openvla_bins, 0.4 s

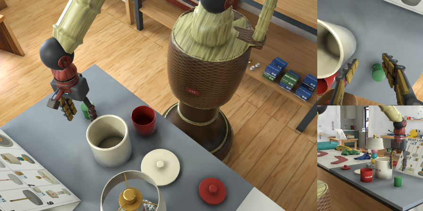R -254 34 923, 0 59 81, -95 -25 19, 68. Camera 867, -1 -59 -81

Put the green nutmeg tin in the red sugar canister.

125 90 148 128 135 138 131
